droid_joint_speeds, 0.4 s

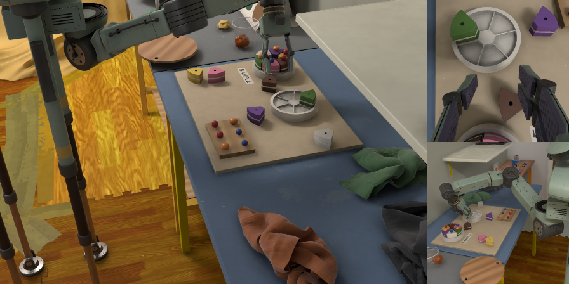R joints 47 116 -97 90 -87 107 134, 755 -138 100, -6 -54 -84, -99 11 -1, 55. Torso joints 560. Base. Camera 229 -1541 911, 18 79 -59, 97 -24 -3

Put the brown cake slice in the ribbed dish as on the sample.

[0.07, -0.03, 0.12, 0.32, 0.07, -0.12, 0.11, 0.54, 0.000, 0.000, 0.000, 0.000]
